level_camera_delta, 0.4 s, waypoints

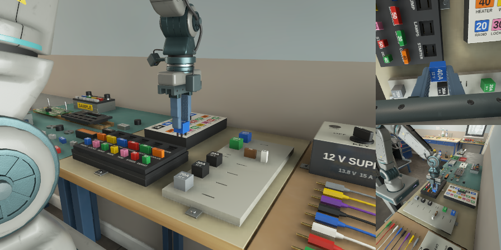R -16 170 594, 1 100 0, 56 0 83, 27. Base. Camera 275, 0 29 96, 100 0 0

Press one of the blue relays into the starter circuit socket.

R471527499500500500473 B500500500
